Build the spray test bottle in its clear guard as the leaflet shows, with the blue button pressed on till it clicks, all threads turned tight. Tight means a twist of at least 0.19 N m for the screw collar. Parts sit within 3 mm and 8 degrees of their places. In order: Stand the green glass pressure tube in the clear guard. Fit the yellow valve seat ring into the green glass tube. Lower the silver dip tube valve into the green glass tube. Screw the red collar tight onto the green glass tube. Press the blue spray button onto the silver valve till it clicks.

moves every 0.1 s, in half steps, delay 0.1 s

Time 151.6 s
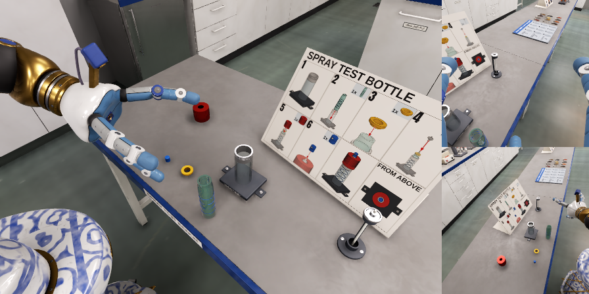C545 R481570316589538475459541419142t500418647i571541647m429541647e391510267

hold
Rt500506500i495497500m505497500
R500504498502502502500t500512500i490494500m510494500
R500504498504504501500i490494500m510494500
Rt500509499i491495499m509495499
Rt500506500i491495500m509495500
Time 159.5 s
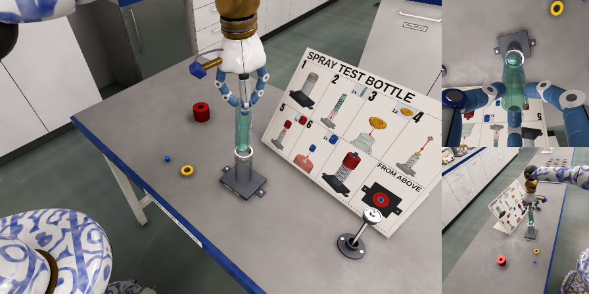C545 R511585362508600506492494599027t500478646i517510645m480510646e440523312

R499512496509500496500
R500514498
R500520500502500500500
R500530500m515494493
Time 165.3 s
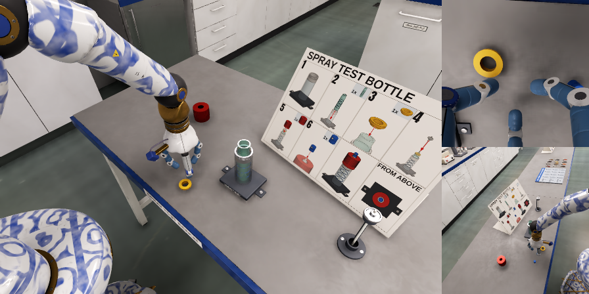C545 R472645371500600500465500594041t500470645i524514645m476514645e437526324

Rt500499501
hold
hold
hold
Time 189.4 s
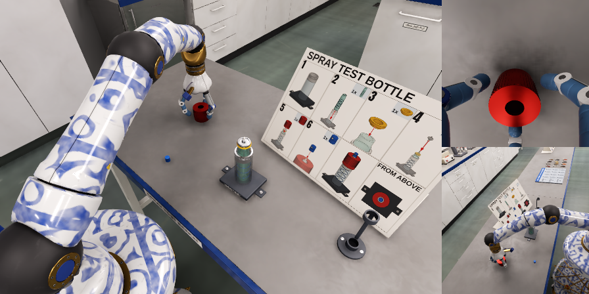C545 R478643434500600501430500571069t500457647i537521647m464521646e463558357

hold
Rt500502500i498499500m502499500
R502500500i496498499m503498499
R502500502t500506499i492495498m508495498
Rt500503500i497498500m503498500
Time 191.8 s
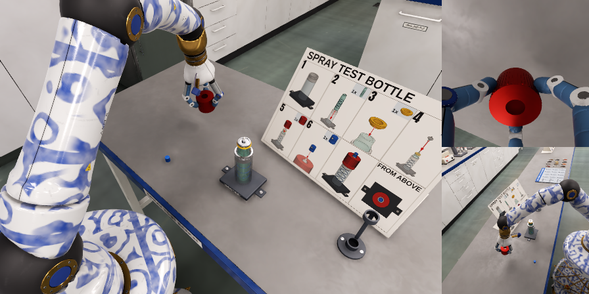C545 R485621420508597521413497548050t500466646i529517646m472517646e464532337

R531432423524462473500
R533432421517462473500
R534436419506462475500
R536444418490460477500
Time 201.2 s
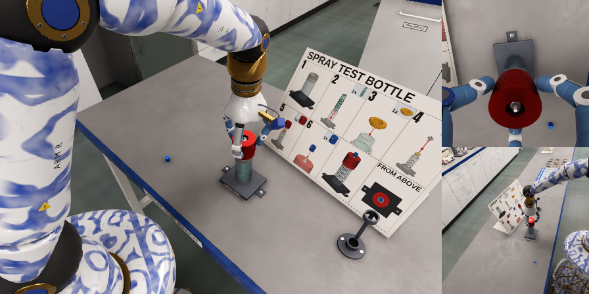C545 R512614362500600501405500470055t500464646i531518646m469518646e468516302

R498500498502452500500i497498500m500501500
R500500498500488500500t500502499m503499499
R500500500500530500500t500507498i493495498m508496498
R500500500500566500500t500511496i488492495m514492495
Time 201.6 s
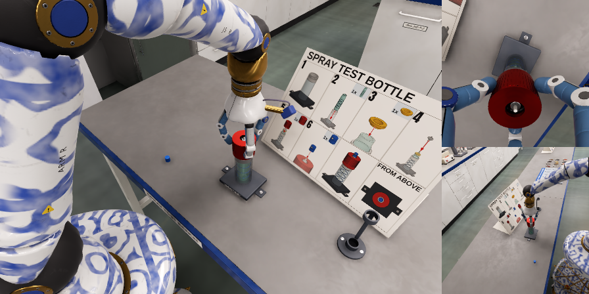C545 R512614362500600501423501437053t500466647i529517646m469518647e469517301

R500500500498594500500t500512496i487492495
R500498498498610500500t500511497m512491496
R500498498500618500500
R500498498500618500500
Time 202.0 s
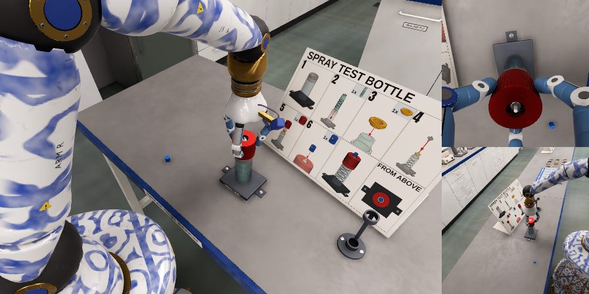C545 R512614362500600501400500492050t500467646i529516646m471517646e468516303

R500498500498618502500
R500498500498618502500
R500498500498618500500
R500498500498618500500
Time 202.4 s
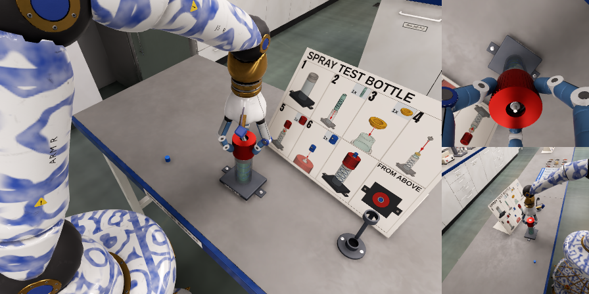C545 R512614362500600501428499570050t500467646i529517646m471517646e465516305

R502498500500616500500
R502498498500616500500
R500498498500618500500
R500498500498618502500
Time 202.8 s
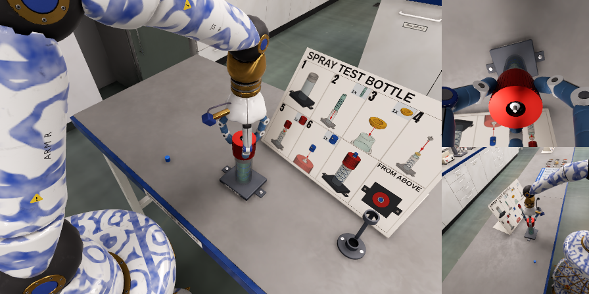C545 R512614362500600501504499600050t500467646i529516646m472517646e463515307

R500498500498618502500
R502498498500618500500
R500498498500618500500
R500498498500618500500i486493495m510491496
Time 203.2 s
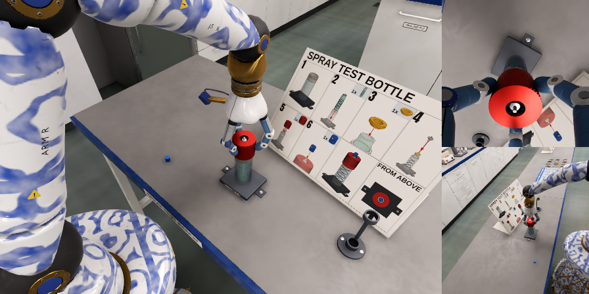C545 R512614362500600501578499563050t500467646i529516646m472517646e461515309

R502498498498618502500
R500498498500618500500
R500498498500618500500e484500515
R500498498500618500500
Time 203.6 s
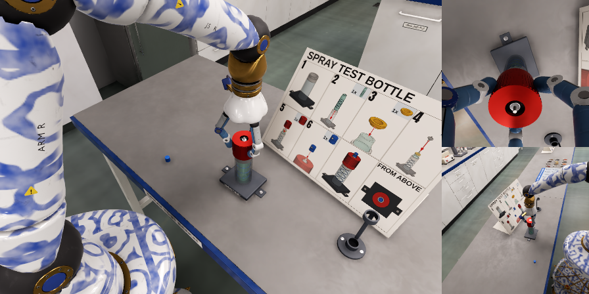C545 R512614362500600501599500483050t500467647i529516646m472517646e459516311

R500498500498618500500
R500498498498618500500
R500498498500618500500
R500498498500618500500
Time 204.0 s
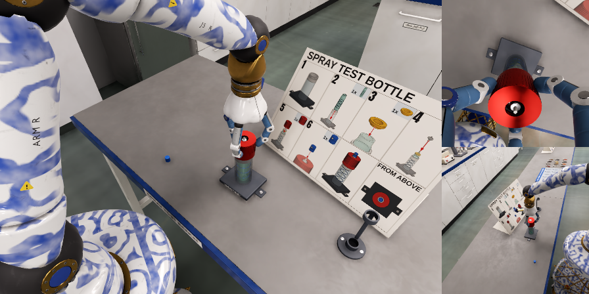C545 R512614362500600501552501415050t500466647i529516646m472516646e456516314

R500498500500618500500
R500498500498614500500
R500498500498604500500
R500498500500586500500
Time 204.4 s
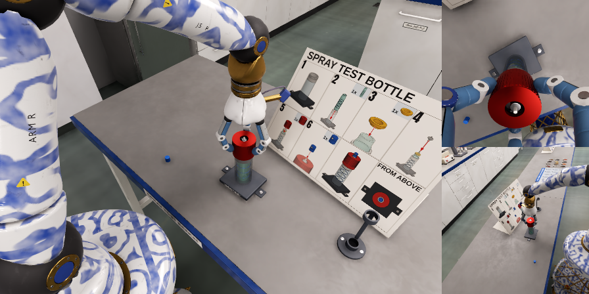C545 R512614362500600501472501404050t500466647i528516646m471516646e454516316

R500498500500550500500
R500498500500520500500
hold
hold
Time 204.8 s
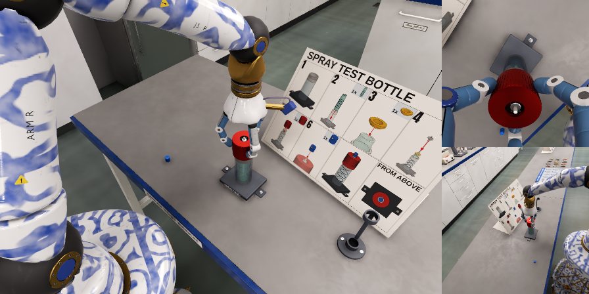C545 R512614362500600501436501423050t500467647i528516646m471516646e453516317

hold
Ri488492496m511491496
R500496500
hold
R500496500
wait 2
R500496500500498500500t500506498i494496498m506495498
R500496500500492500500t500499500i499500500m501500500
R500496500500466500500i501500500m499500500
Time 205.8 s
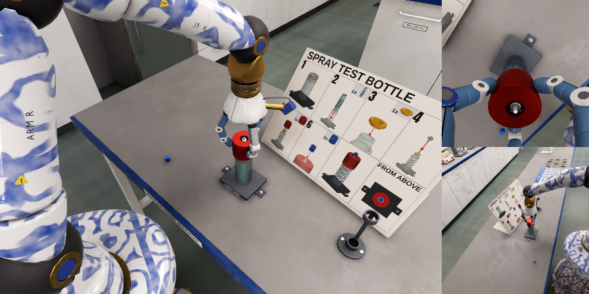C545 R512614362500600501436501423051t500466647i528516646m471516646e453516317

R500496500500434500500t500498500i502500500m499501500
R500498500500406500500t500498500i502500500m498501500
R500500498502390500500t500497500i502501500m498502500
R500500498502384500500t500496500i504502500m497503500
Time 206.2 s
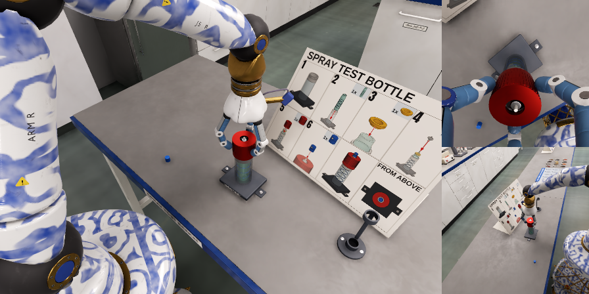C545 R512614362500600501473501404055t500464647i530517646m469517647e454516316

R500500498502382500500
R500500500500384500500
R500500500500382500500i501501500
R500500500502382500500
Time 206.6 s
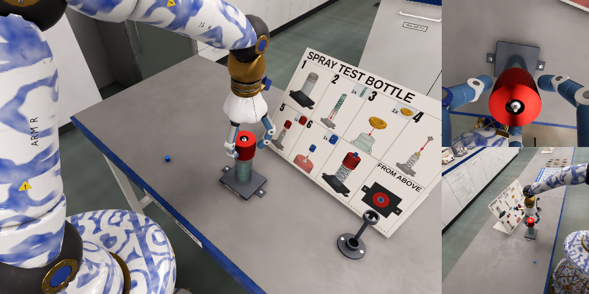C545 R512614362500600501554501416063t500460647i534519646m466520647e457516313

R500500500502382500500
R500498500502382500500
R500498500500382500500
R500500498500382500500
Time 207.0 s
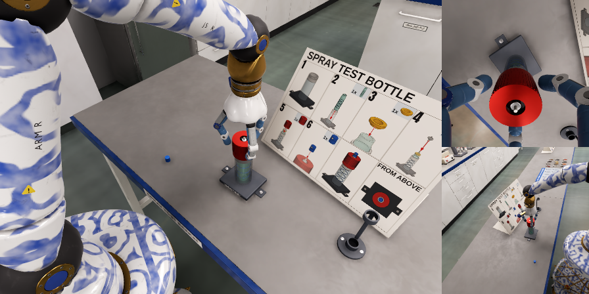C545 R512614362500600501599500485063t500460647i534520646m466520647e459515311

R500500500500384500500
R500500500502382500500
R500500500502382500500
R500500500502382500500
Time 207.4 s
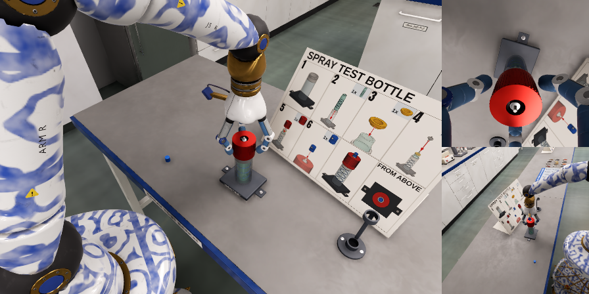C545 R512614362500600501577500564063t500460647i534520646m466520647e461515309

R500500500500382500500
R500500500500382500500
R500498500502384500500
R500498500502384500500
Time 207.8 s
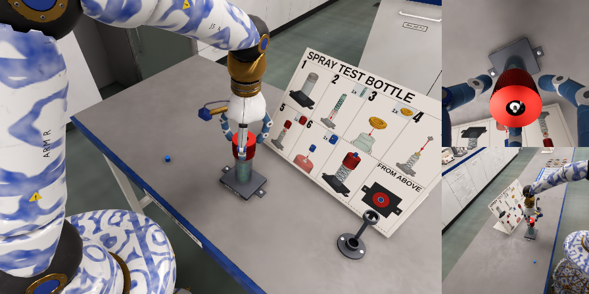C545 R512614362500600501502499600063t500460647i534520646m466520647e463516307

R500500498500382500500
R500500500500382500500
R500500500502382500500
R500500500502382500500
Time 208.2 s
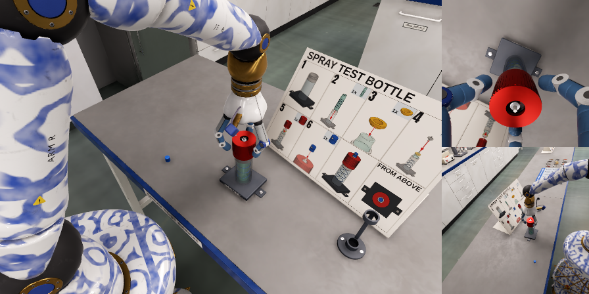C545 R512614362499600501427499568063t500460647i534520646m466520647e465516305

R500500500502382498500t500503500i498499500m503499500
R500500500502382500500t500505500i496497500m505497500
R500500500502386500500t500505500
R500500500502396500500t500505500i496497500m504497500
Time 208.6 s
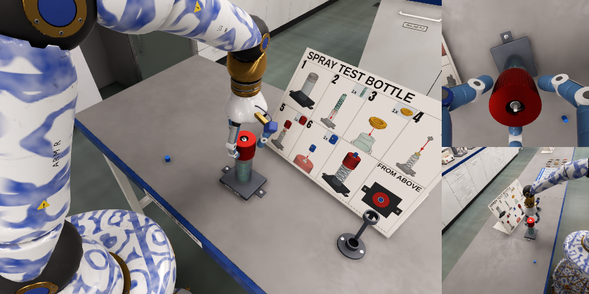C545 R512614362500600501401500490059t500463647i533519646m468519647e468516303

R500500500500414498500t500505500i496498500m501499500
R500500498500450500500t500501500i496498500
R500500500500488500500t500503499i496498499m505498499
R500500500500532500500t500507497i492495497m511495496
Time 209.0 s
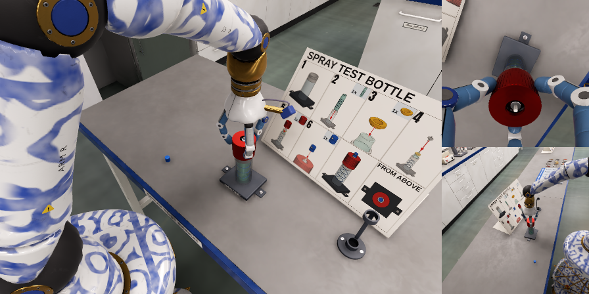C545 R512614362500600501423500436053t500466647i529517647m469517647e470517301

R500500500500566500500t500512496i487492495m516492494
R500498500500594500500i486492495
R500498498500610500500
R500498498498618500500
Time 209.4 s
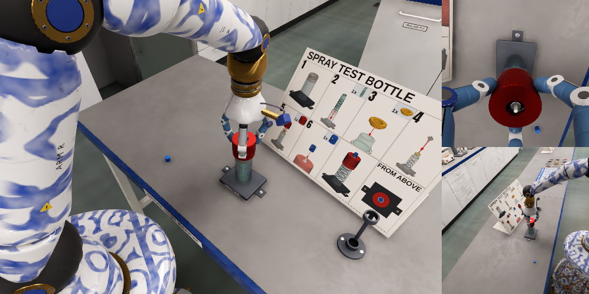C545 R512614362500600501404500471050t500467646i529516646m471517646e468516302

R500498500498618500500i486493495
R500498500498618500500
R500498498500618500500
R500498498500618500500
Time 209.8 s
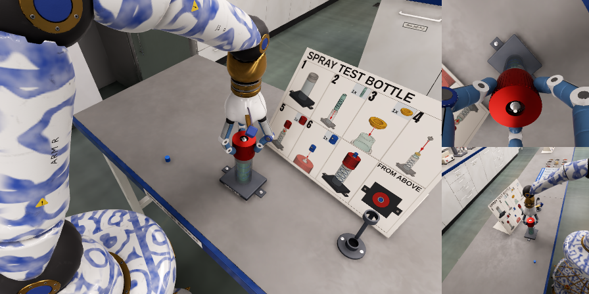C545 R512614362500600501415500552050t500467646i529516646m471517646e466516305

R500498498500618502500
R500498500500618502500
R500498500498618500500
R500498500498618500500
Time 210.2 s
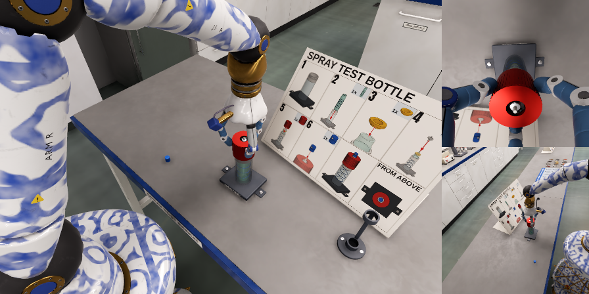C545 R512614362500600502483498599050t500467646i529516646m471517646e463515306

R500498500498618500500i485493495m513491495
R500498498500618500500
R500498498500616500500
R500498498500618502500
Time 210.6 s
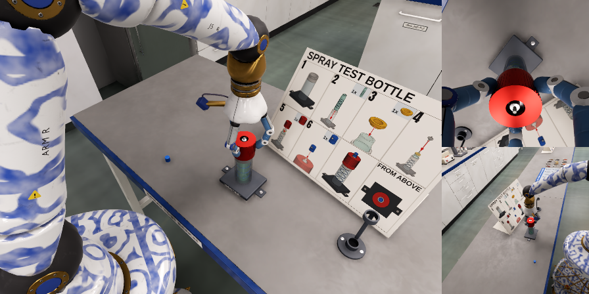C545 R512614362500600501563499578050t500467646i529516646m471517646e461515309

R500498500500618502500
R500498498498618500500
R500498498498618500500
R500498498498618500500
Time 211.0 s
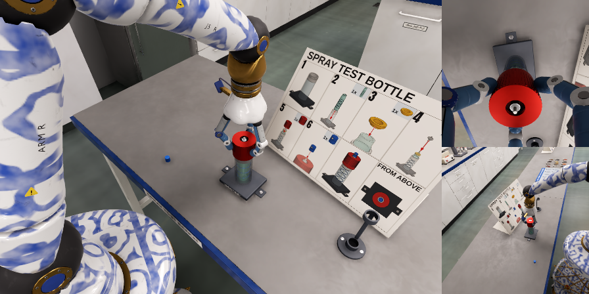C545 R512614362500600501600500504050t500467646i529516646m472517646e460515311

R500496498500618500500
R500498498500618500500e484500515
R500498498500618500500
R500496500498618500500
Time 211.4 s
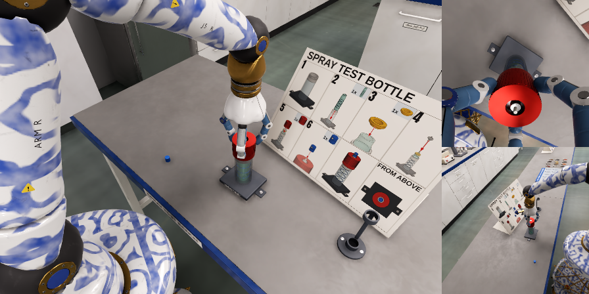C545 R512614362500600501569501428050t500467646i529516646m472516646e457516313

R500496500498618502500
R500498500500618500500
R500496498500616500500
R500496498500604500500
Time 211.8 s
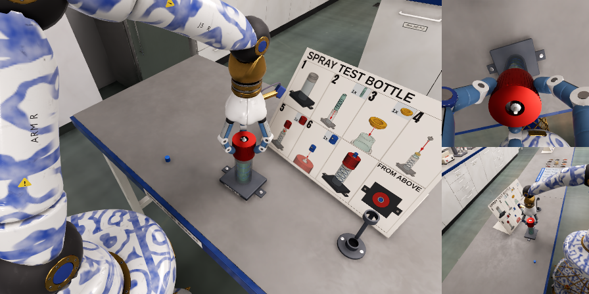C545 R512614362500600501492501400050t500467646i529516646m471516646e455516316

R500498500500586500500
R500496500500550500500
hold
hold
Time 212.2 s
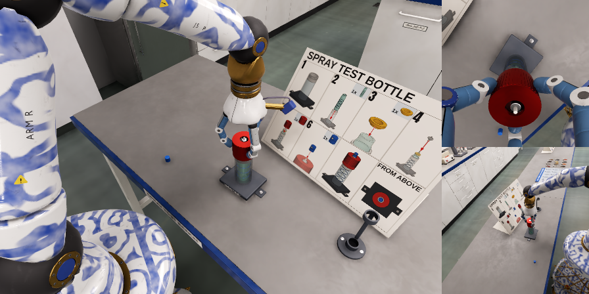C545 R512614362500600501437501422050t500467646i529516646m471516646e453516317

R500496500500500500500
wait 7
Rt500505499i492497498m507496499
R500496500500494500500t500499500i499500500m501500500
R500496500500466500500i501500500m499500500
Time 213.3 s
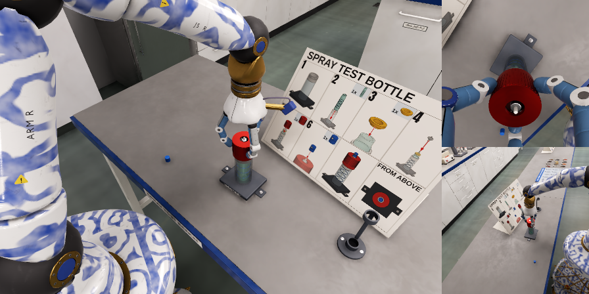C545 R512614362500600501437501423051t500467646i529517646m470517647e453516317

R500496498500434500500t500498500i502500500m499501500
R500498498500406500500t500498500i502500500m499501500
R500500498500390500500t500497500i502501500m498502500
R500500500502384500500t500496500i503502500m497502500
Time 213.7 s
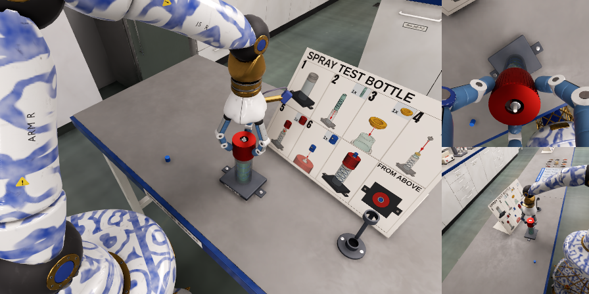C545 R512614362500600501483501401055t500464647i531517647m469517647e454516316

R500500500502384500500t500497500i503502500
R500500500502382500500
R500500498500380500500m499501500
R500500498500382500500
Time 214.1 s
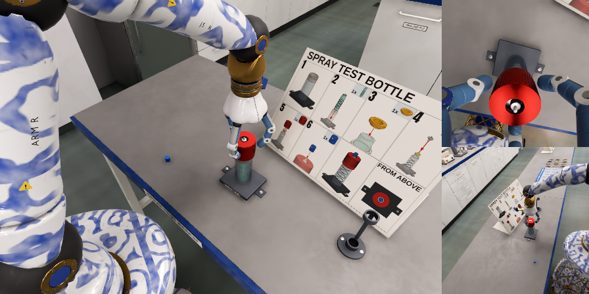C545 R512614362500600501563501422062t500461647i534519647m466519647e457516313

R500500500500382500500
R500500500502382500500
R500500500502382500500
R500498500502382500500
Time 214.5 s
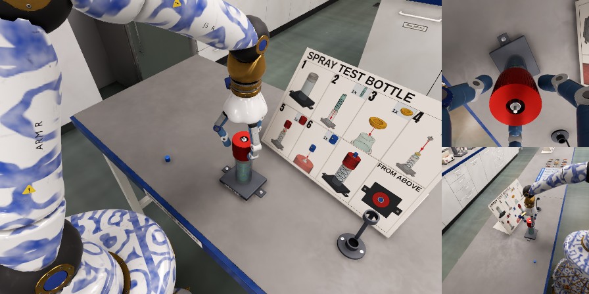C545 R512614362500600501600500496063t500461647i534519647m466520647e459515311

R500498500500384500500
R500500500500382500500
R500500500500382500500
R500500500502382500500
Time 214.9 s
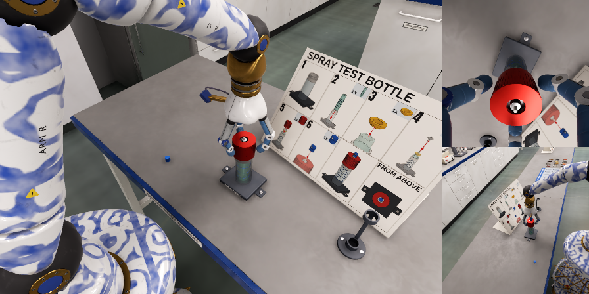C545 R512614362500600501569499572063t500461647i534519647m466520647e461515309

R500500500502382500500
R500500500500382500500
R500500500500382500500
R500500500502382500500
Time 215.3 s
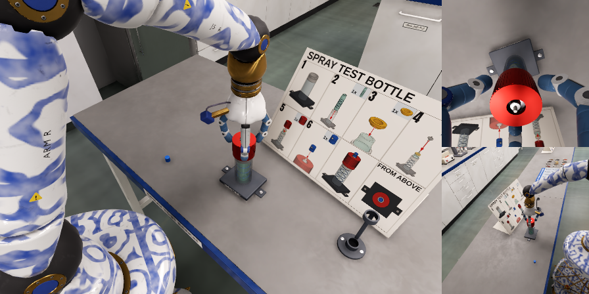C545 R512614362500600501491499600063t500461647i534519647m466520647e463515307

R500500498502382500500
R500500500500384500500
R500500500500384498500
R500500500502382500500
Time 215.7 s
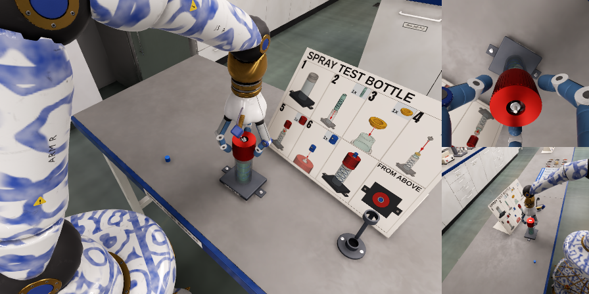C545 R512614362500600501420499560063t500461647i534519647m466520647e465516305

R500498498502382500500t500503500i497499500m503499500
R500498500502382500500t500505500i495498500m505498500
R500500500502384500500t500505500m505497500
R500500500502398500500t500505500i496497500m505497500
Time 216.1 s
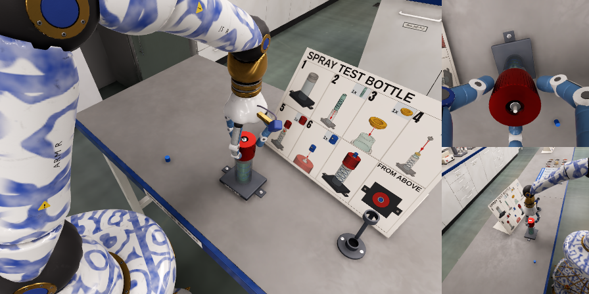C545 R512614362500600501402500479056t500464647i531518647m469518647e468516303

R500500500500416498500t500502500i496497500m505497500
R498500500500450498500t500501500i500499500m501500500
R500500500500488500500t500505499i494496498m507497498
R500500500500532502500t500509497i489494496m512495496
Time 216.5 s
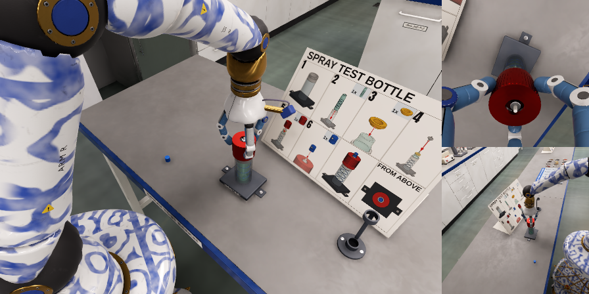C545 R512614362500600501424501435053t500465647i530517647m470517647e470516301

R500500500500566500500t500512496i485492494m516492494
R500500500500594500500i485493495
R500498498500610500500m514491495
R500498498498616500500
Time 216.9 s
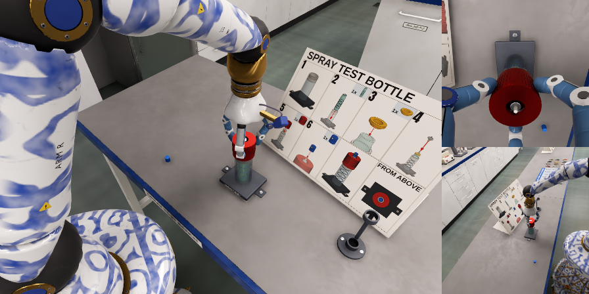C545 R512614362500600501402500481050t500467646i529516646m471517646e468516302

R500498500498618500500
R500498500498620500500
R500498500500618500500
R500498500500618500500
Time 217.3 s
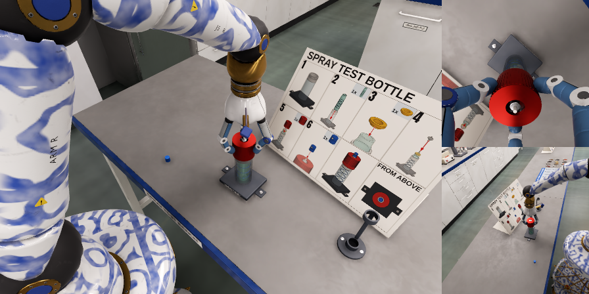C545 R512614362500600501421500561050t500467646i529516646m471517646e466516305

R500498498500618502500
R500498500498618502500
R500498500498618500500
R500498500498618500500i484493495
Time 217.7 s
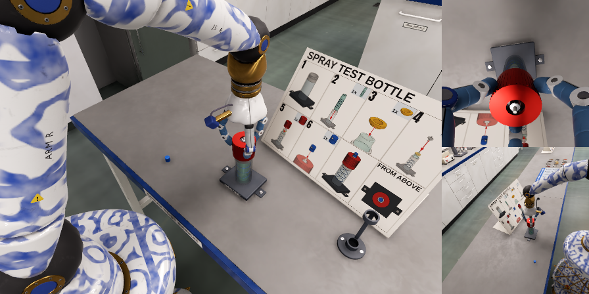C545 R512614362500600501493499600050t500467646i529516646m471517646e464515307

R500498498500618500500
R502498498500618500500
R502498498498620500500
R502498500498618502500
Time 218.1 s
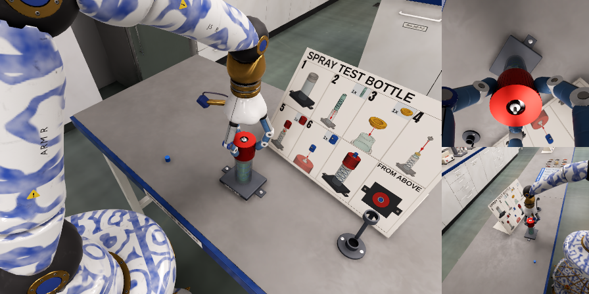C545 R512614362500600501571499571050t500467646i529517647m471517646e461515309

R500498498500618502500
R500498498500618500500
R500498498498618500500i484495495
R500498498498618500500
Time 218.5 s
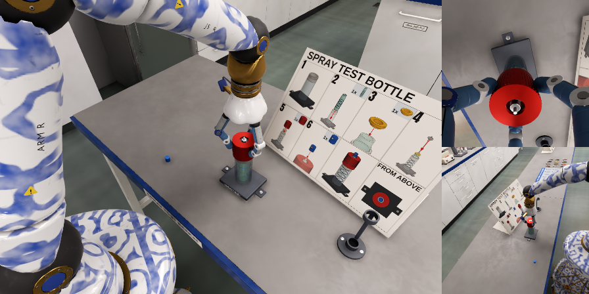C545 R512614362500600501600500494050t500467646i529516647m471517646e460515311

R500498498500618500500e484502515
R500498498500618500500
R500498498498618502500
R500498498498618502500
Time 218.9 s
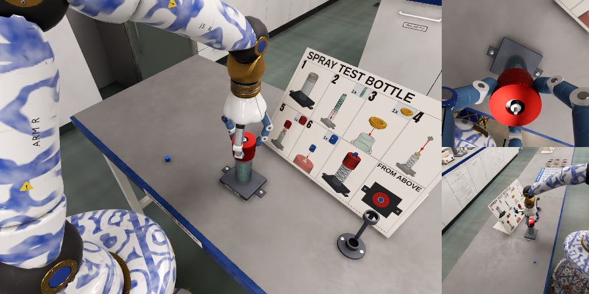C545 R512614362500600501561501421050t500467646i529517647m471516646e457516313

R500498498500618500500
R500498498500618500500
R500498498500616500500
R500498498498604500500
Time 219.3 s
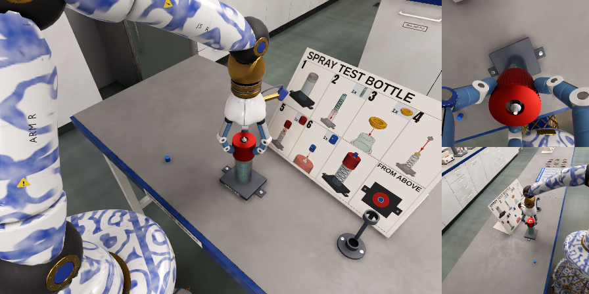C545 R512615362500600501481501402050t500467646i528517646m471516647e455516316

R500498500498586500500
R500498500500550500500
R500498500500520500500
hold
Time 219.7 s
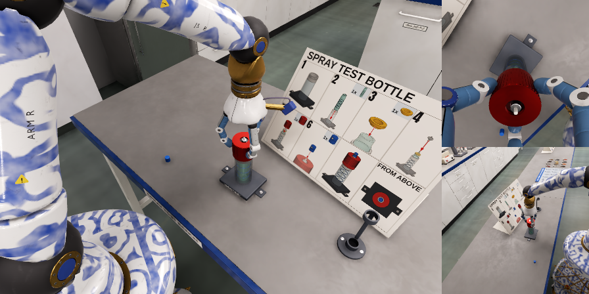C545 R512615362500600501436501423050t500467646i528517646m470516647e453517318

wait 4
Rt500510497m515493495
hold
hold
R498500498502498500500t500505499i492497498m508497498
R498500498502492500500t500499500i499500500m500499500
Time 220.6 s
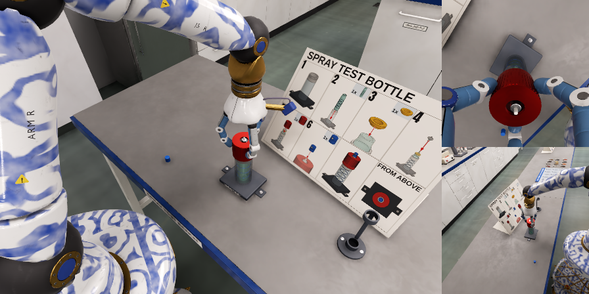C545 R512615362500600501435500424050t500467646i528517646m470516647e453517318

R500500500500468500500i501500500m499500500
R500500500500438500500t500499500i502501500m499501500
R500500500500412500500t500499500i502501500m499502500
R500500498500398500500t500497500i502501500m498502500
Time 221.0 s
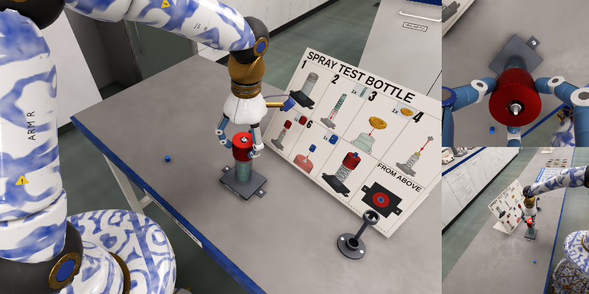C545 R512615362500600501454501411054t500465646i529518647m468516647e454516317

R498500500502392500500t500495500i504502500m497503500
R500500500502392500500
R500500500502390500500t500498500i503501500
R500500500500390500500
